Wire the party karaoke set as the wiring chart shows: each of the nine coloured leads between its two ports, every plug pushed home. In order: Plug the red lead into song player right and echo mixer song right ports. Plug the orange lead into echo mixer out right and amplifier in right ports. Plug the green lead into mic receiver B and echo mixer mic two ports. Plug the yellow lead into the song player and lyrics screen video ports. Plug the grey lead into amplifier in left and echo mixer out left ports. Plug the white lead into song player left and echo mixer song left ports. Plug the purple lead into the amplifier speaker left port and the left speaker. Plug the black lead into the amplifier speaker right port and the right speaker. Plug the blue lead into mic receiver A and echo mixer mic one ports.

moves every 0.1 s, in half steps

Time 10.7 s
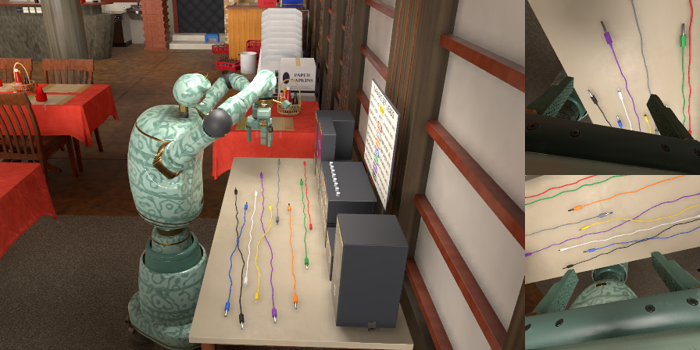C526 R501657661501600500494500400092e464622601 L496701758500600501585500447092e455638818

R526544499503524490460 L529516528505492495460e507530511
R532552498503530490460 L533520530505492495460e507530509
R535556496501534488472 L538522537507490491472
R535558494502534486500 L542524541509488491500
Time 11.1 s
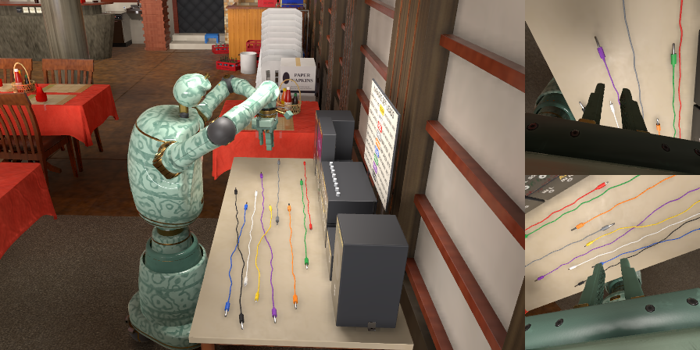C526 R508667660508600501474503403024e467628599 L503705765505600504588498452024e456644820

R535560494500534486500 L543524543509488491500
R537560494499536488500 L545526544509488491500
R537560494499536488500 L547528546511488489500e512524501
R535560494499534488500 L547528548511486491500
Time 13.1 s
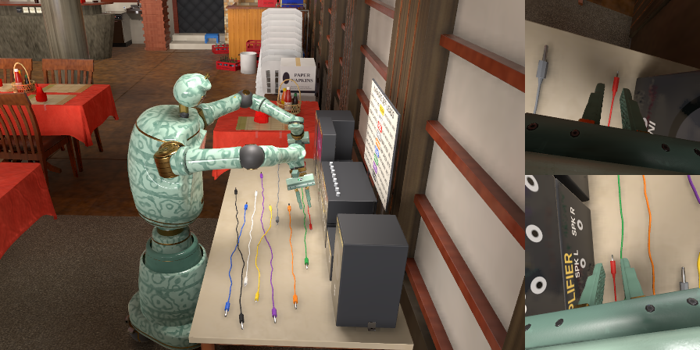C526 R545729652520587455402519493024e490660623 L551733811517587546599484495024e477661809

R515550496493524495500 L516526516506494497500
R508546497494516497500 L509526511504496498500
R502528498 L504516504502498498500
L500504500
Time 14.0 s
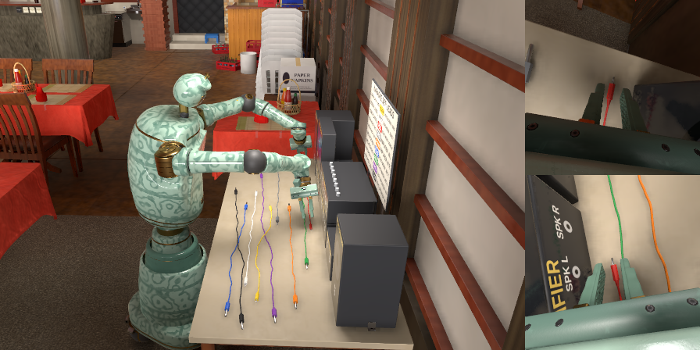C526 R547738652516585449402521505024e492667629 L553738813517585549598482497024e479664806

R513522508 L516534504501498494500
R517534510 L514546504
R515536508 L508546501500500496500
R507536505 L502536500
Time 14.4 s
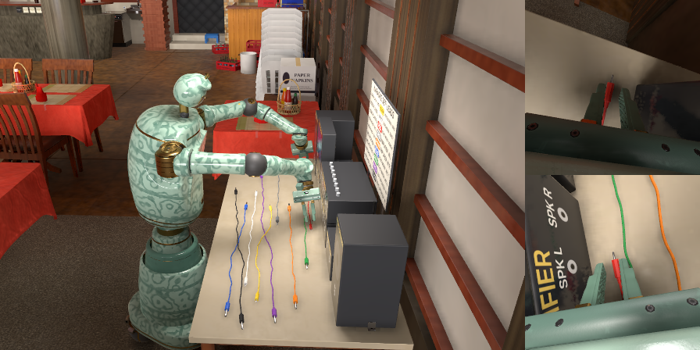C526 R550745653515585449402520505021e492673635 L556747814519585550598479498021e482670804

R502530500 L500526500
R500524500
R498520500 L498504500
R500510500
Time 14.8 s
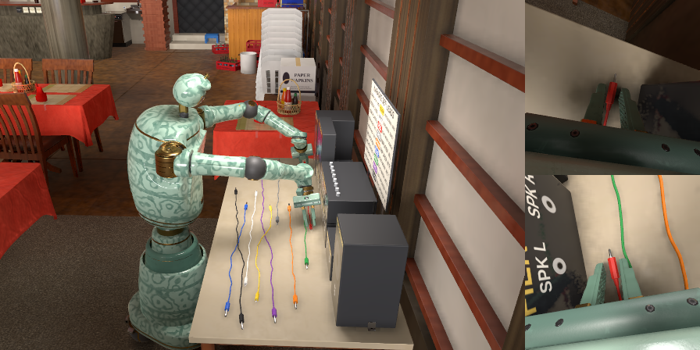C526 R550750654515585449402521505021e492677636 L556750814519584550598479498021e482672803

hold
hold
R500506500500500498479 L500504500498500502479
hold
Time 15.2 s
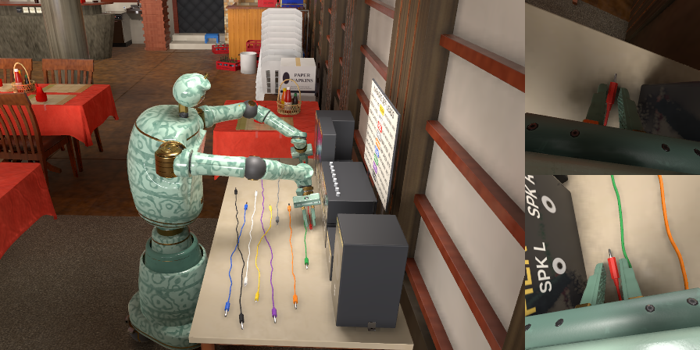C526 R550750654516585449402521505021e492677636 L556750814519585550598479498010e482672803

hold
R502504498
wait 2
R488486501500492500500 L484482498500504500500
R474466501500484502500 L468462494500510500500
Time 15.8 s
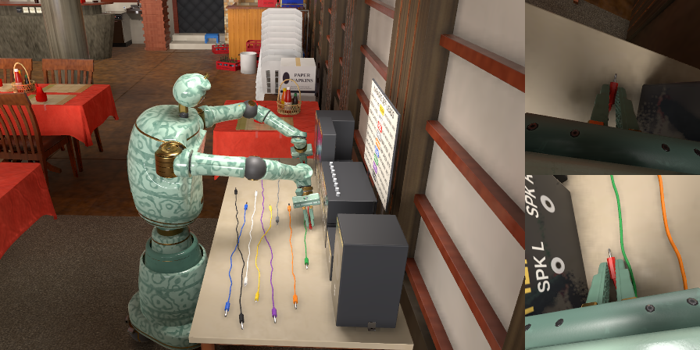C526 R550749654517584449402521503010e492676635 L555750814519585549598479497010e481671805

R463444506500476504500e498450449 L456446477500520502500
R462436514502472504500 L455448454500528504500
R476442519499466506500 L469464434501534506500
R491454523499464506500 L485484422501538506500
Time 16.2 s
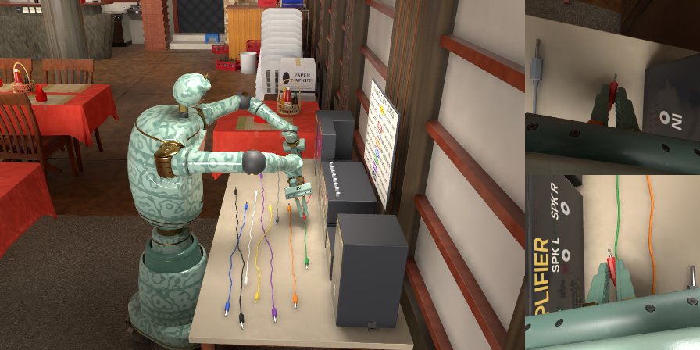C526 R543738656525585453403519483010e491666626 L547740806527585545596481479010e474663812

R501460526499464506500 L494494415501540506500
R503462529499462506500 L494494411501540506500
R503462529497462506500 L496494411502538504500
R503464527497464506500 L496494413502538504500
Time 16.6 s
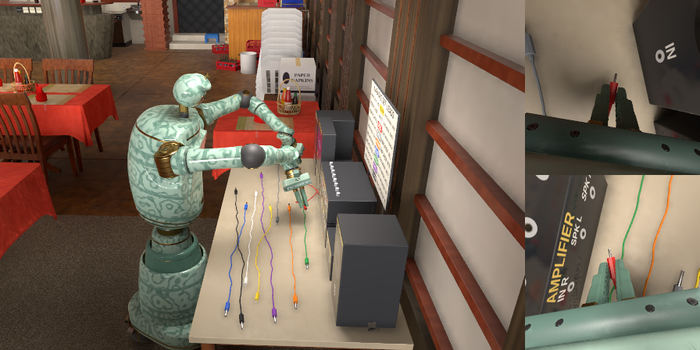C526 R544730662533585460411515457010e491659625 L546739788535585538587485453010e476661809

R503464529498464504500 L494494411502540504500
R503464529498462504500 L494494413502540504500
R503462529498462504500 L494494413504540504500
R503464529498464504500 L494494413504538504500
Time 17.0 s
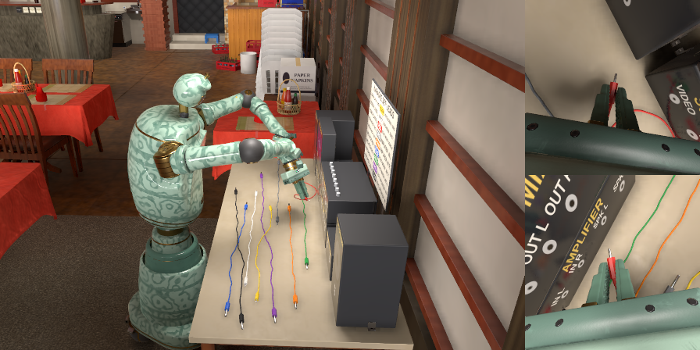C526 R544723668540586468425511435010e490654624 L545738770542586529570489430010e480659804

R505464529498464504500 L494494413504538504500
R503464527498462504500 L494496415504538502500
R503464529496462504500 L494496413504540502500
R503464529496462504500 L492494411504540502500
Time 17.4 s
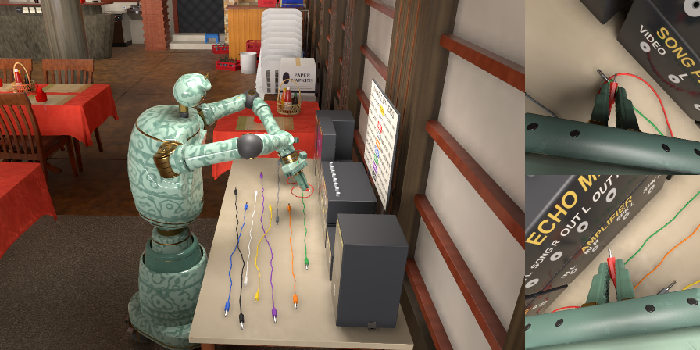C526 R545716674546586478445507417010e488649624 L544737751547586519548493413010e485657797

R502464530496464504500 L492494412504540502500
R501464528496464502500 L492494412504540502500
R501466528496462502500 L492494412504538500500
R503468527496462502500e497496492 L496494413504538500500
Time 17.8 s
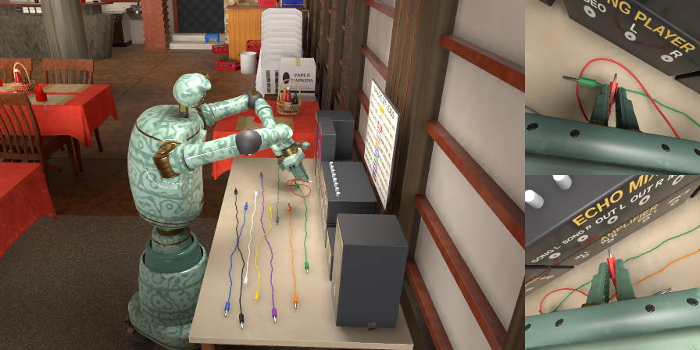C526 R546708680549586487470503405010e487646623 L542736733550586508522497402010e489656789

R507492523498464502500 L509498421504536500500
R514518518498468502500 L526504433504534500500
R517538510498476500500 L543508459502524500500
R513544506498484500500 L548508481500514500500
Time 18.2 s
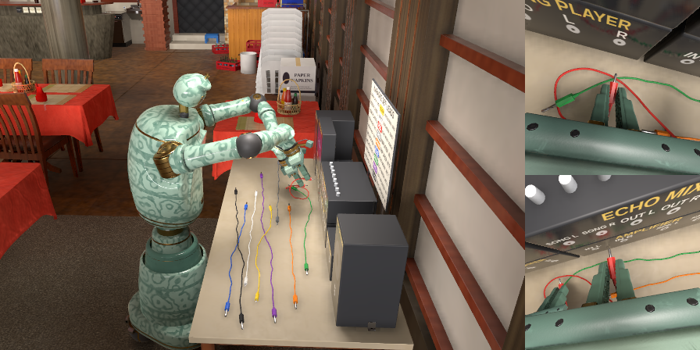C526 R548710684550587497492501400010e488649622 L547737719550587499499500400010e493657780

R508530503498492500500 L533506496
L512500499500502498500
hold
hold
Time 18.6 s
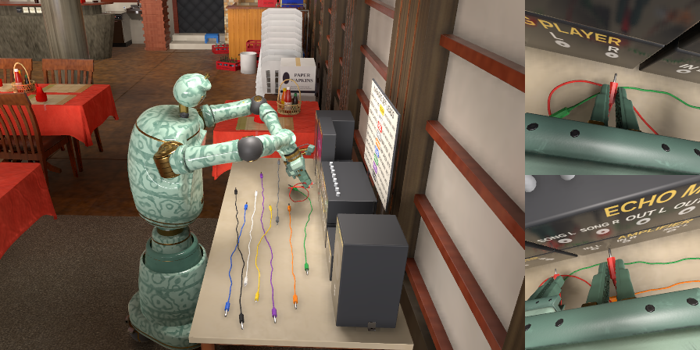C526 R549714684550587498495500400010e489652623 L551738718550586498496500400010e493659778

hold
hold
hold
hold
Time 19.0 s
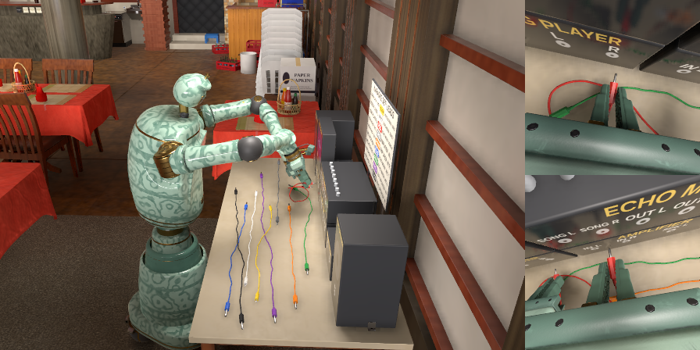C526 R549714684550587498495500400010e489652623 L551738718550586498496500400010e493659778

R498498500500498500500
L500500500
hold
hold
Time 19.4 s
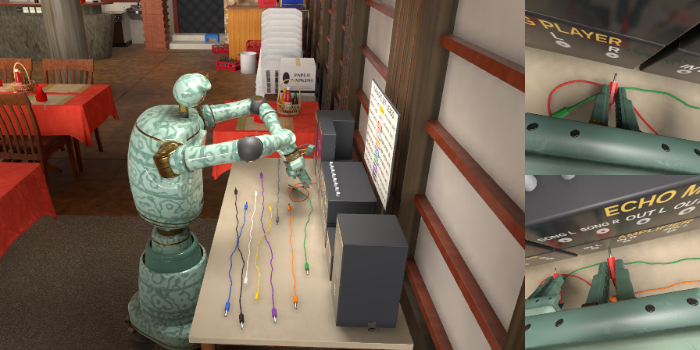C526 R549714684550587498496500400010e489652622 L551738718550586498496500400010e493659778

R506498501 L505498505
R512498501 L511498507
R514498502 L515500508500500502500
R514496504500500502500 L515500508
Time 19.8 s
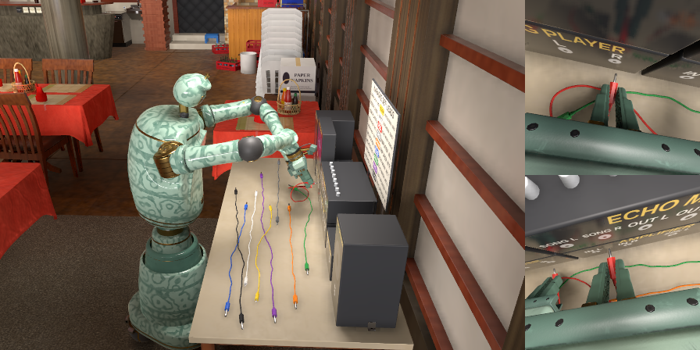C526 R552714684550587498496500400010e489652623 L554738720549587498496500400010e493660778

R514496504 L515498506500498502500
R514496502 L515498508
R512498499 L514498504
R512498499 L512498501
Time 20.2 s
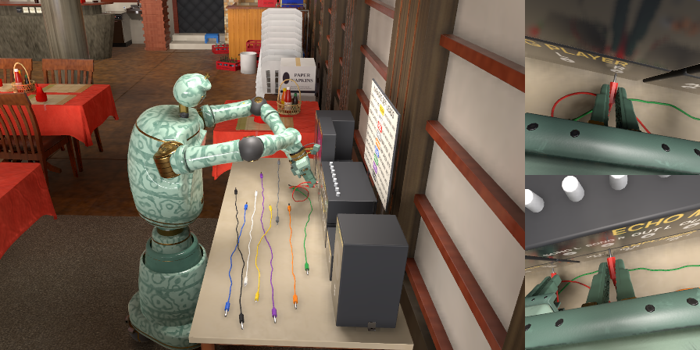C526 R555714684549587498496500400010e489653625 L557738721549587498497500400010e494660778

R512498501 L510498499
R510498501500498500500 L510498501
R506498499 L506498501
L504498500
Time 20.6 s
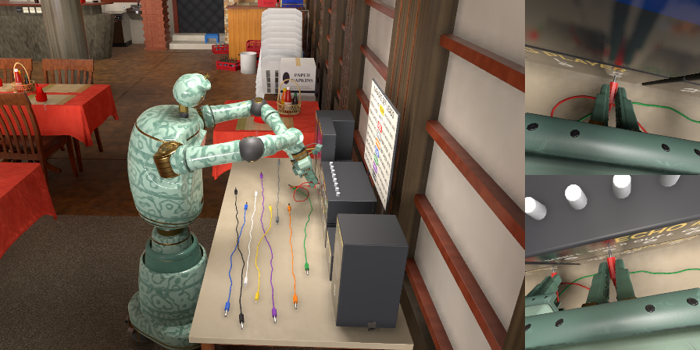C526 R557714685549587499497500400010e490654626 L558738721548588498497500400010e494661777

hold
hold
R506498499 L508498501
R512498499 L514498502
R516498500 L518498500
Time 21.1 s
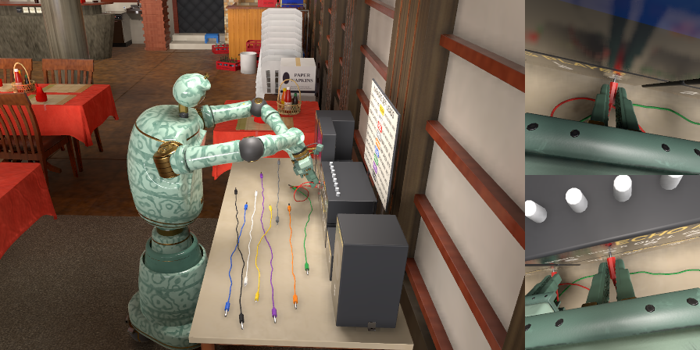C526 R558714685548588499497500400010e490654627 L559738721548588498497500400010e494661776

R518498498 L520498500
R520498498 L522498501
R524498499 L526498501
R524500499 L526498501
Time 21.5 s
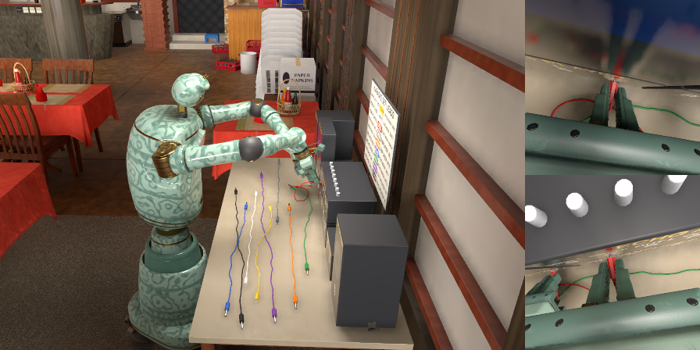C526 R558713685546589498497500400010e490655628 L560738720547588498497500400010e494662775

hold
hold
hold
R526500499 L522498501
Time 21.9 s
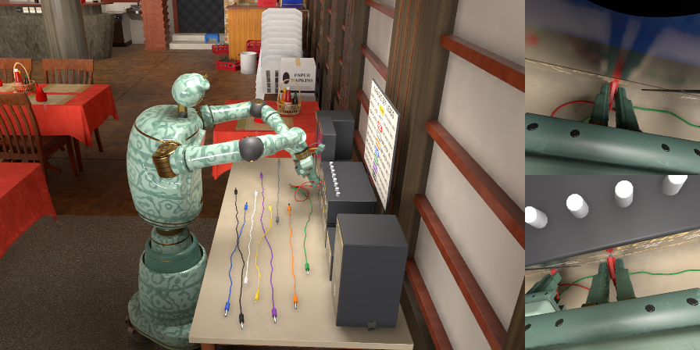C526 R558713685547588498497500400010e490655629 L561738720547588498497500400010e495662775

R529500497 L526498501
R530500498
hold
hold
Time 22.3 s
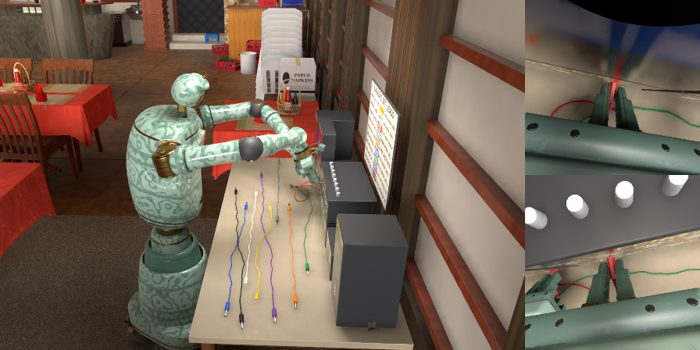C526 R558713685546589498497500400010e490655629 L561738720546589499497500400010e495663774

R529500497501500488500
R529500497500500486500
R529500497500500484500
R524502499499498488500
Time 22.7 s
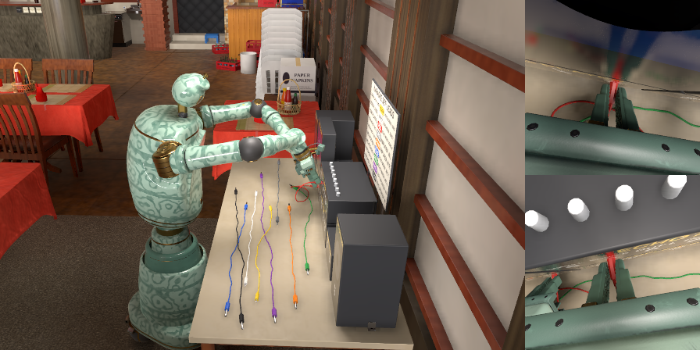C526 R559714684551586498496500400010e490655628 L561738720546589498497500400010e495662775

hold
R520500498501500494500
hold
R520500498501500494500
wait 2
R510500499 L514498502
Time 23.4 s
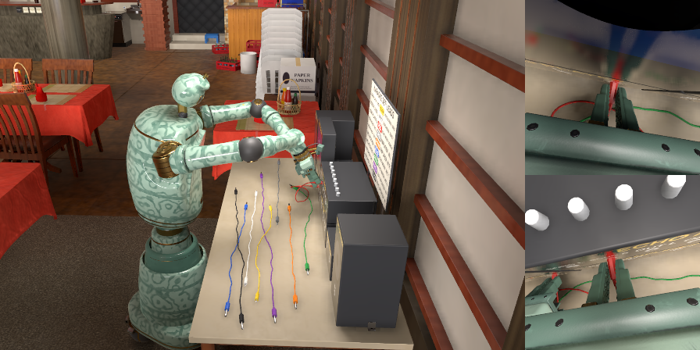C526 R559714684552586498497500400010e490655628 L561738720546589498497500400010e495662775

R504500498501500494513 L504498500499500492513
R502500498 L502498502
hold
hold
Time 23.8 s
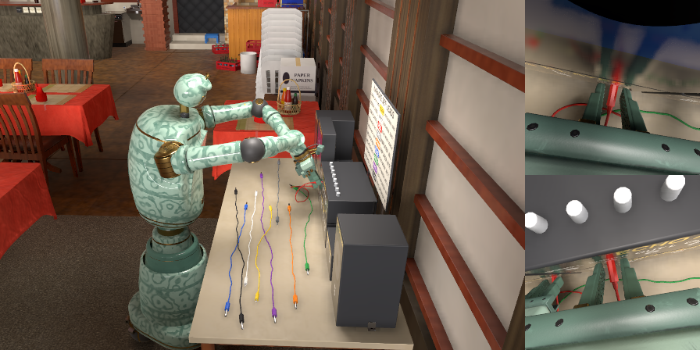C526 R560714684553585498497500400023e490654626 L562738721549587498497500400023e495662776

hold
R498500500
hold
hold
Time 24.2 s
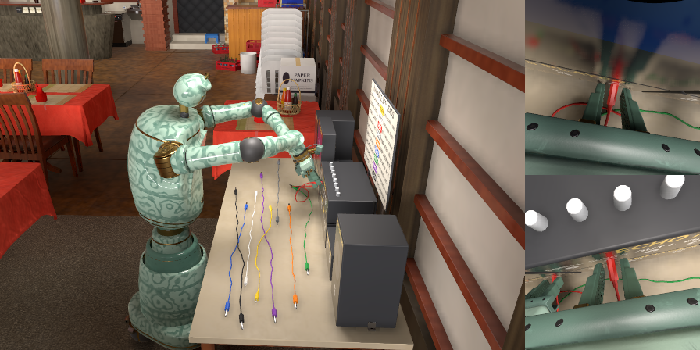C526 R560714684554584498497500400023e490654626 L561738721549587498497499400023e494662776

hold
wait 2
R498496502
hold
hold
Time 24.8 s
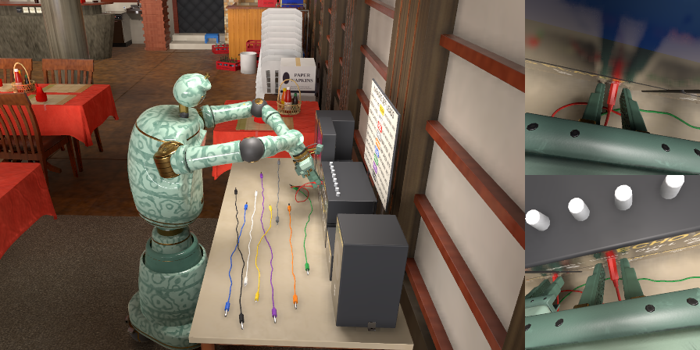C526 R560714684554584499497500400023e490654626 L561738721549587498497499400023e494662776

hold
R482480500500502500500 L486476498
R460464501500504500500 L470454501500496500500
R430458500500510500500 L451438508500484498500
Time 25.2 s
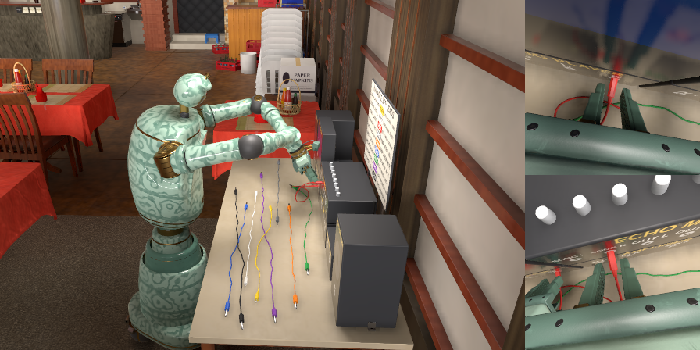C526 R554709685554584498495500400023e489651625 L557732721549587499499499400023e493658778

R410470494498516500500 L438442515500474498500
R407488469498526498500 L431466524500466498500
R414504446498534498500 L428492534502462498500
R424518429500540498500 L427508538502458498500
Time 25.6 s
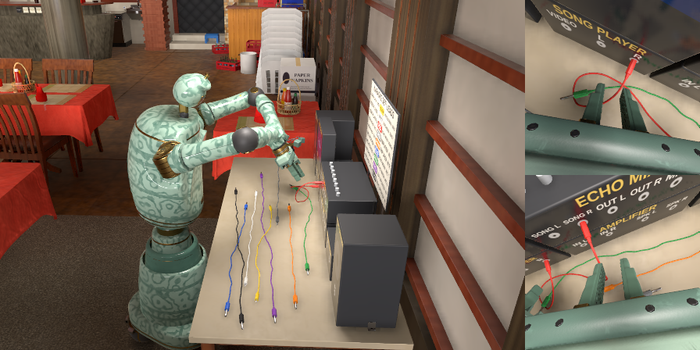C526 R536708677554583487476500403023e485643619 L543726727550586512523500403023e490650781

R428524423500542500500 L425510538502458498500
R433526422498540500500e488496464 L425508540502458498500
R433526420496540500500e490504465 L425508540502458498500
R433526420498542498500e490504469 L425508540502460498500
